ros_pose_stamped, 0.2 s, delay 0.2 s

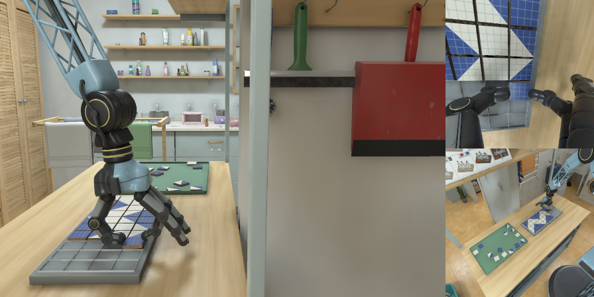R 779 -116 31, 14 2 -99, 98 12 14, 32, tips 0 -29 158, 30 106 171, 0 26 160, -30 106 170. Camera 1041 -839 364, -10 98 -18, 99 10 0
pose: {position: {x: 0.7790, y: -0.1163, z: 0.0310}, orientation: {x: 0.661, y: 0.747, z: 0.052, w: 0.045}}
gripper: {position: 0.0317}
thumb: {thumb_x: 0.0000, thumb_y: -0.0293, thumb_z: 0.1579}
index: {index_x: 0.0303, index_y: 0.1058, index_z: 0.1709}
middle: {middle_x: 0.0000, middle_y: 0.0258, middle_z: 0.1602}
ring: {ring_x: -0.0303, ring_y: 0.1063, ring_z: 0.1704}

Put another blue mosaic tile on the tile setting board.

pose: {position: {x: 0.7790, y: -0.1162, z: 0.0281}, orientation: {x: 0.662, y: 0.746, z: 0.052, w: 0.046}}
gripper: {position: 0.0169}
thumb: {thumb_x: 0.0000, thumb_y: -0.0272, thumb_z: 0.1568}
index: {index_x: 0.0303, index_y: 0.1088, index_z: 0.1689}
middle: {middle_x: 0.0000, middle_y: 0.0218, middle_z: 0.1588}
ring: {ring_x: -0.0303, ring_y: 0.1094, ring_z: 0.1688}
